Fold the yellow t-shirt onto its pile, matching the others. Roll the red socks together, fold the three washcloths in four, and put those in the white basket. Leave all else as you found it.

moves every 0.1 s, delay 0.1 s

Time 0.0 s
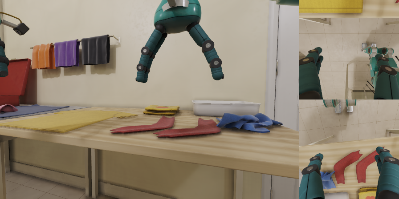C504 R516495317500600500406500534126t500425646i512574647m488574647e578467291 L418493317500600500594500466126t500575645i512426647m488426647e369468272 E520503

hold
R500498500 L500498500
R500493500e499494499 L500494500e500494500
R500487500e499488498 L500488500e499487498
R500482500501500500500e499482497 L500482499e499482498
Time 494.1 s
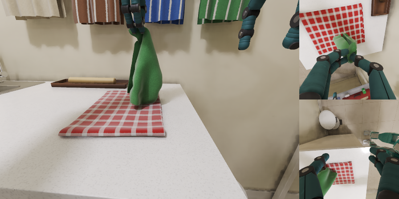C521 R546497304500600500489500401100t500441645i512558647m488558647e605466267 L495484345507597524526475593001t500509644i512492645m488491646e432449291 E506520

L504471490506499499500
L505471490507499499500
L504471490507498498500
L504470490507498498500
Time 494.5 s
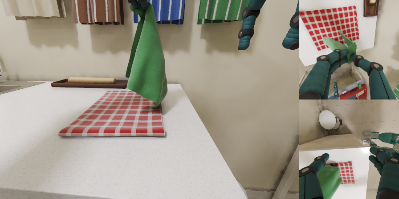C521 R546497304500600500489500401100t500441645i512558647m488558647e605466267 L497471341508594534524465590001t500509644i512492645m488491645e430443288 E506520

L504470489507499498500
L504470489506499498500t500488495
L504471490506499499500
L504473490506499499500
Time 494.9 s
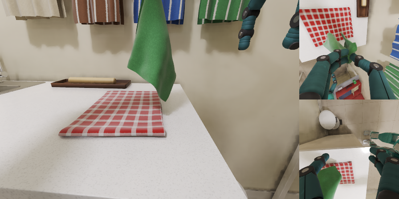C521 R546497304500600500489500401100t500441645i512558647m488558647e605466267 L498458337510589543521455587001t500509644i512492645m488491645e429436286 E506520

L503475491506499498500
L502481494505499499500i500509496
L502488496503499499500
L502494498
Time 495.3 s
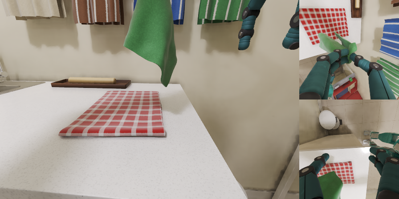C521 R546497304500600500489500401100t500441645i512558647m488558647e605466267 L500448334511585551519448583001t500509644i512492645m488491645e429431283 E506520

hold
hold
hold
hold
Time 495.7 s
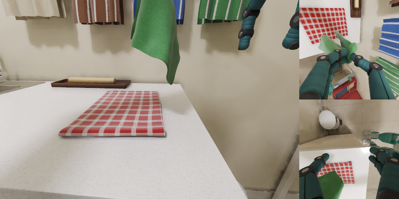C521 R546497304500600500489500401100t500441645i512558647m488558647e605466267 L500447333511585551519448583001t500509644i512492645m488491645e429430283 E506520

hold
E500497
E500481
E500455
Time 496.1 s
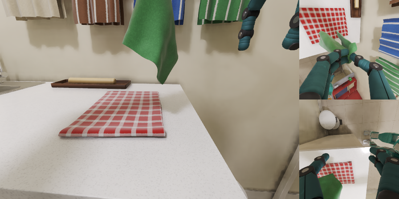C521 R546497304500600500489500401100t500441645i512558647m488558647e605466267 L500447333511585551519448583001t500509644i512492645m488491645e429430283 E506520

E500431
E500425
E500443
hold
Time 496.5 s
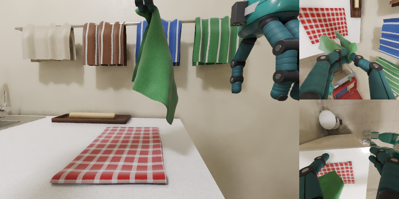C506 R547503305500600500490500401100t500441645i512558647m488558647e605471268 L500453334511585551518448583001t500509644i512492645m488491645e430436283 E506504

hold
hold
hold
hold
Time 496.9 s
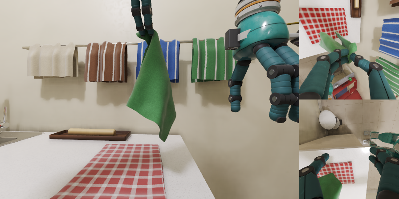C501 R545504306500600500489500401100t500441645i512558647m488558647e603473269 L498454335512585551519448583001t500509644i512492645m488491645e427437285 E506500

hold
hold
hold
hold
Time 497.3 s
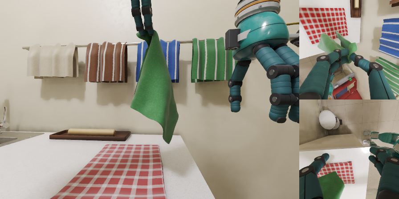C501 R545504306500600500489500401100t500441645i512558647m488558647e603473269 L498454335512585551519448583001t500509644i512492645m488491645e427437285 E506500

hold
hold
hold
hold
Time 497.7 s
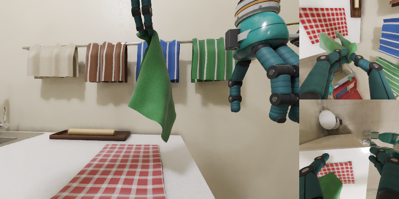C501 R545504306500600500489500401100t500441645i512558647m488558647e603473269 L498454335512585551519448583001t500509644i512492645m488491645e427437285 E506500

hold
hold
hold
hold
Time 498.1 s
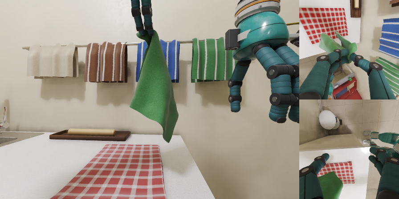C501 R545504306500600500489500401100t500441645i512558647m488558647e603473269 L498454335512585551519448583001t500509644i512492645m488491645e427437285 E506500

hold
hold
hold
hold
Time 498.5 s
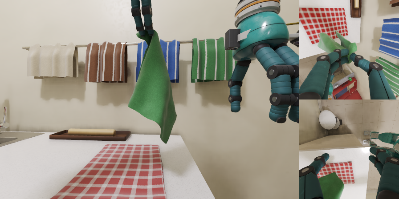C501 R545504306500600500489500401100t500441645i512558647m488558647e603473269 L498454335512585551519448583001t500509644i512492645m488491645e427437285 E506500

hold
hold
hold
hold
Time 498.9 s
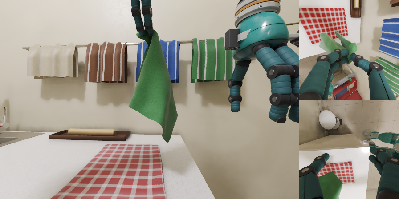C501 R545504306500600500489500401100t500441645i512558647m488558647e603473269 L498454335512585551519448583001t500509644i512492645m488491645e427437285 E506500

hold
hold
hold
B498497497
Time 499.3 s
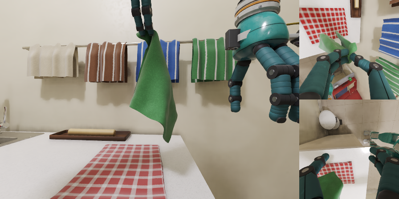C501 R545504306500600500489500401100t500441645i512558647m488558647e603473269 L498454335512585551519448583001t500509644i512492645m488491645e427437285 E506500

B495493491
B492488483
B488483477
B485479472
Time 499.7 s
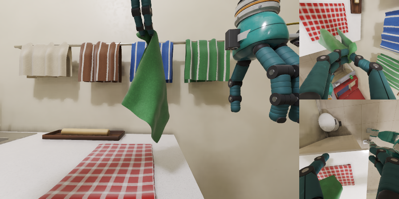C501 R546501307500600500489500401100t500441645i512558647m488558647e603470271 L500452336512585551519448583001t500509644i512492645m488491645e428435286 E506500

B482475466
B479472461
B477469458
B476467455
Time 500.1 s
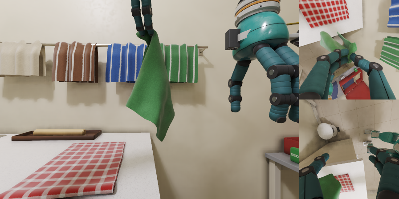C500 R545503306500600500488500401100t500441645i512558647m488558647e601471271 L500453336512585551519448583001t500509644i512492645m488491645e425436286 E506500

B475466453
B474465451
B474465451
B474465452
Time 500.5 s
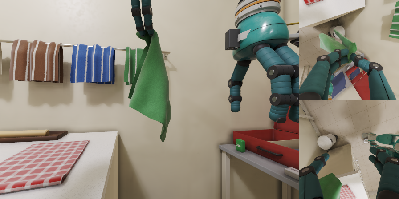C500 R548508300500600500487500401100t500441645i512558647m488558647e603476265 L502458330512585551520448583001t500509644i512492645m488491645e427441281 E506500

B475466454
B476468456
B478471459
Lm500509496 B481474463
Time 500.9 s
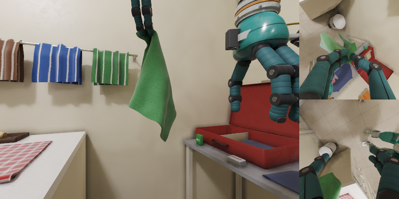C500 R552504297500600500487500401100t500441645i512558647m488558647e610473259 L507455327512585551520448583000t500509644i512492645m488491645e435437278 E506500

B484477468
B487481474
B490486480
B493490487
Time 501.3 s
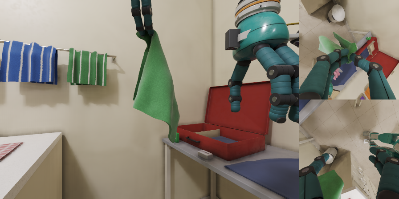C501 R546502308500600500488500401100t500441645i512558647m488558647e603471271 L500452337512585551520448583000t500509644i512492645m488491645e427435288 E506500

B496495494
B499498497
B500496495
B500491491
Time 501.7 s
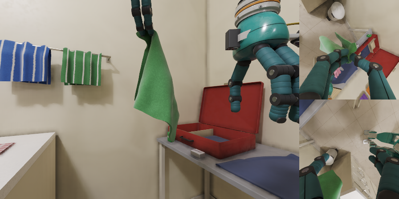C499 R546503305500600500491500400100t500441645i512558647m488558647e606471269 L499453334511585551517448583000t500509644i512492645m488491645e430436282 E506500

B499487486
B498483481
B498479477
B498475473
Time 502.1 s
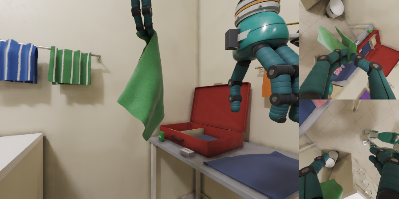C500 R545502301500600500488500401100t500441645i512558647m488558647e602471265 L499453331512585551519448583000t500509644i512492645m488491645e426436281 E506500

B498472470
B497469467
B497467464
B497466462
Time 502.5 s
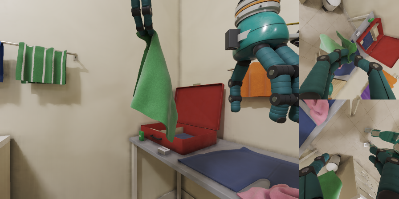C500 R549502303500600500488500401100t500441645i512558647m488558647e604470267 L503452333512585551519448583000t500509644i512492645m488491645e428435282 E506500

B496465461
B496464460
B496463459
B496463459
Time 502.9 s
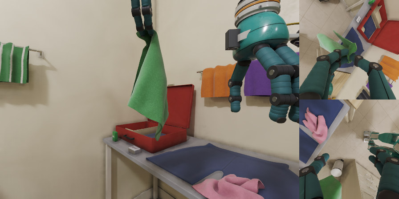C500 R547502302500600500487500401100t500441645i512558647m488558647e602470265 L502452332512585551520448583000t500509644i512492645m488491645e427435282 E506500

B497463460
B497464461
B497466463
B497469465
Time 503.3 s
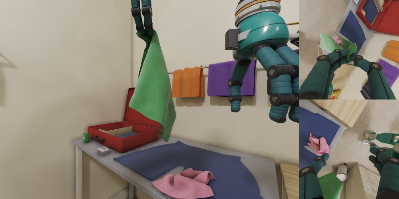C500 R552503303500600500486500401100t500441645i512558647m488558647e609472264 L506453333513585551521448583000t500509644i512492645m488492645e434436285 E506500

B497471468
B497474471
B498477475
B499481479
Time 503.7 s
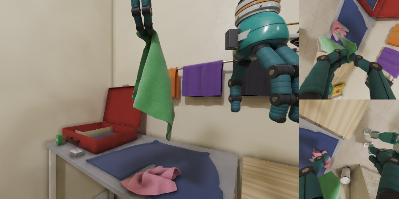C501 R548505304500600500488500401100t500441645i512558647m488558647e604473267 L502455334512585551520448583000t500509644i512492645m488492645e428438284 E506500

B499484483
B499488487
B499493492
B500497496
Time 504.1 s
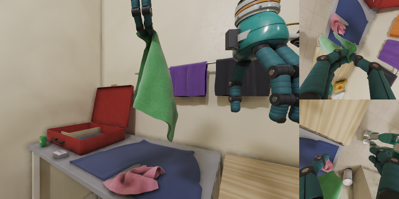C500 R546506308500600500488500401100t500441645i512558647m488558647e604474271 L500456338512585551519448583000t500509644i512492645m488492645e428439288 E506500

B501497497
B503494493
B506489486
B508484480
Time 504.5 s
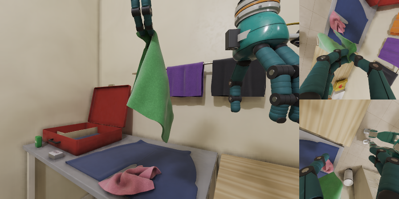C501 R543506306500600500489500401100t500441645i512558647m488558647e602474269 L497456335512585551519448583000t500509644i512492645m488492645e426439284 E506500

B510480475
B512476471
L500500500 B513472466
B514469462
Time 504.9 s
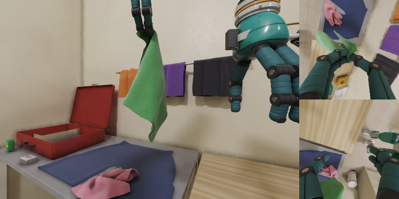C500 R547502304500600500488500401100t500441645i512558647m488558647e604471267 L501452334512585551519448583000t500509644i512492645m488492645e428435282 E506500

B516466459
B517464457
B517463456
B517463455
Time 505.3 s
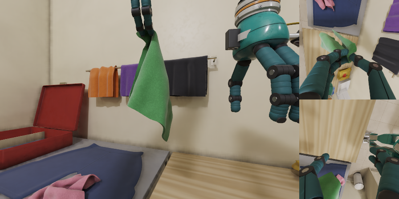C500 R549504304500600500487500401100t500441645i512558647m488558647e604472266 L503454334512585551520448583000t500508644i512492645m488492645e428437282 E506500

B517463455
B517463455
B517465457
B516467459
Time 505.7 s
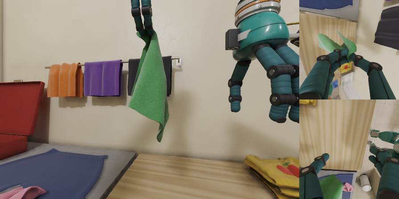C500 R552505307500600500488500401100t500441645i512558647m488558647e607474270 L506456337512585551519448583000t500508644i512492645m488492645e431438284 E506500

B514469462
B513471465
B512475470
B510479475
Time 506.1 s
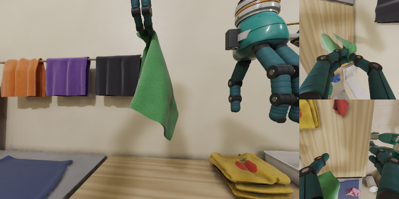C500 R551509307500600500488500401100t500441645i512558647m488558647e607478270 L505459337512585551520448583000t500508644i512492645m488492645e431442286 E506500

B508484480
B506489485
B504493491
hold
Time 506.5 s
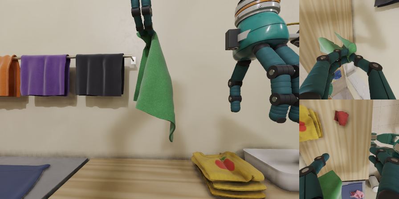C501 R546506304500600500489500401100t500441645i512558647m488558647e604474267 L500456333511585551519448583000t500508644i512492645m488492645e428439282 E506500

hold
hold
hold
hold
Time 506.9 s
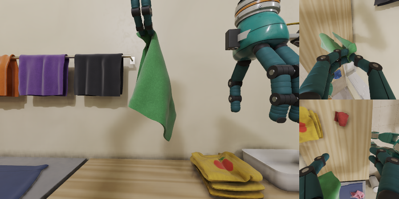C501 R546506304500600500489500401100t500441645i512558647m488558647e605474267 L499456333511585551518448583000t500508644i512492645m488492645e429439283 E506500

hold
hold
hold
hold
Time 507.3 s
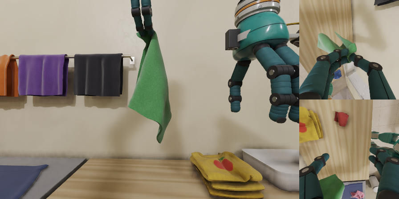C501 R546506304500600500489500401100t500441645i512558647m488558647e605474267 L499456333511585551518448583000t500508644i512492645m488492645e429439283 E506500

R500506501499500500500e500508504 L500506502499500500500
R500516502498500500500e501521510 L501517505498500500500e500516512
R500525502498500500500e502534516 L500526506e499526520
R501526502499500500500e503537517 L500527504499500500500e498530521
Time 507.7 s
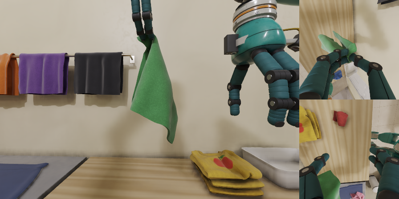C501 R544511308500600498490498400100t500441645i512558647m488558647e603479273 L497462338511586549518450585000t500508644i512492645m488492645e427442287 E506500

R501526500e505533514 L500526500e498531519
R500522499e505525511 L500521497e499528515
R500519498e505521509 L500518496e500526512
R500517499e504520508 L500516497e502524510
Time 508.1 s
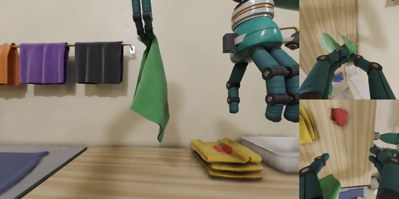C499 R548506306500600497489497401100t500441645i512558647m488558647e609477276 L502457337511586549518450585000t500508644i512492645m488492645e430439295 E506500

R500518500501500500500e503520507 L500517499e502524509
R500517500e503519506 L500516498501500501500e502523508
R500516499e502518506 L500515498e502523507
R500516499501500500500e502518505 L500516498501500500500e502523507
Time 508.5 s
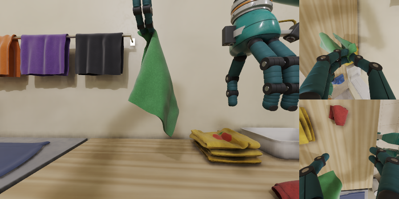C500 R547502308500600499491499400100t500441645i512558647m488558647e609474283 L500452337510586550517449584000t500508644i512492645m488492645e429438300 E506500

R500515499e501517504 L499514498e501521506
R500510500e500513504 L500509498501500500500e502516504
R500504500501500500500e499507504 L500503498e503510501
R500500499
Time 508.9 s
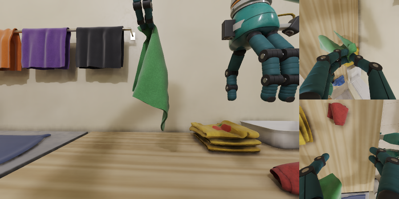C499 R545498308500600500490500400100t500441645i512558647m488558647e608471285 L498448337511585551518448583000t500508644i512492645m488492645e429437304 E506500

hold
hold
hold
hold
